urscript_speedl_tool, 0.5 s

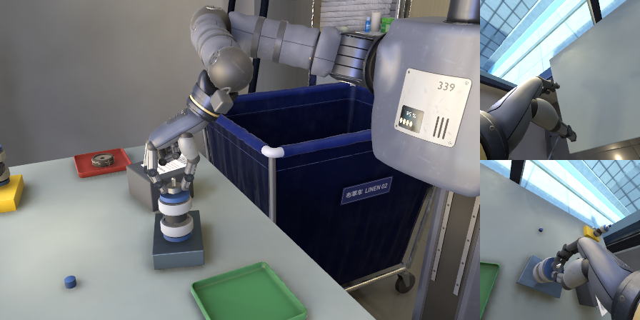R -120 323 657, 0 100 0, -100 0 -7, 18, tips 15 28 124, 23 62 125, 6 61 125, -10 43 56, -22 42 51. L 219 235 214, 0 100 0, 85 0 52, 96, tips 15 12 123, 21 -106 124, 4 -106 125, -13 -107 122, -28 -104 102. Base. Camera 465, 0 39 92, 100 1 0

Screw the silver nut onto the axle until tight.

speedl(in_tool([-0.001, -0.001, 0.000, 0.00, -0.01, 0.48]), a=5) # right
rq_move(246) # right
set_thumb([0.000, 0.000, 0.000]) # right
set_index([0.000, 0.000, 0.000]) # right
set_middle([0.000, 0.000, 0.000]) # right
set_ring([0.000, 0.000, 0.000]) # right
set_little([0.000, 0.000, 0.000]) # right
speedl(in_tool([0.000, 0.000, 0.000, 0.00, 0.00, 0.00]), a=5) # left
rq_move(0) # left
set_thumb([0.000, 0.000, 0.000]) # left
set_index([0.000, 0.000, 0.000]) # left
set_middle([0.000, 0.000, 0.000]) # left
set_ring([0.000, 0.000, 0.000]) # left
set_little([0.000, 0.000, 0.000]) # left
set_base([0.000, 0.000, 0.000])
